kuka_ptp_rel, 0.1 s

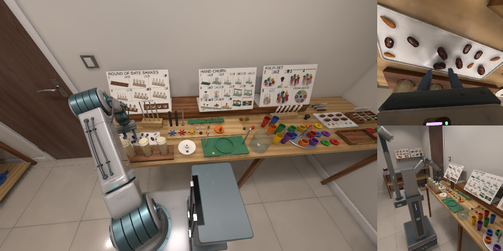R joints 64 53 -8 82 7 66 -6, 248 -490 43, -13 32 -94, -93 -37 0, 40. Torso joints 524. Base. Head -95 47. Camera -83 70 736, -6 -69 -73, -100 8 0

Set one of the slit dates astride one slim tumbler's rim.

PTP_REL {A1 0.01, A2 0.59, A3 0.05, A4 0.03, A5 0.08, A6 -0.60, A7 -0.02}
